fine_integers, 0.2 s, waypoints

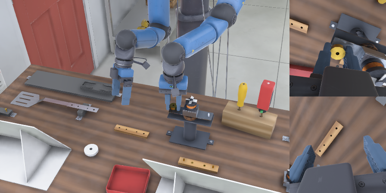R 381 -418 132, 31 -21 -93, -92 -30 -24, 94. L 494 -234 150, 0 0 -100, 32 95 0, 27. Base. Camera 1454 -437 1009, -77 8 -64, 15 99 -5
38138,-41792,13191,-24484,18451,-5970,9400,49362,-23364,14995,5023,30994,21,2690,0,0,0

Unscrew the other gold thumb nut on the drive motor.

38128,-41802,13212,-24481,18449,-5972,9400,49290,-23410,14961,-2215,31326,29,1889,-4,-11,-2
